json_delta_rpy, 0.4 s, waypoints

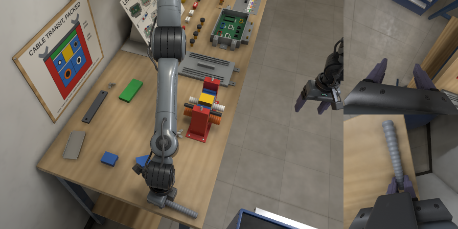R 503 -519 13, 1 0 -100, 61 -80 0, 19. L 489 81 120, 0 0 -100, -58 -81 0, 70. Base. Camera 767 -626 894, -51 27 -81, 47 88 0

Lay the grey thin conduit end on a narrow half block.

{"right": {"position": {"x": -2.9, "y": 2.5, "z": 21.3}, "grip": 0.15}, "base": {"forward": -0.2, "left": -0.2, "turn_left": 0.0}}
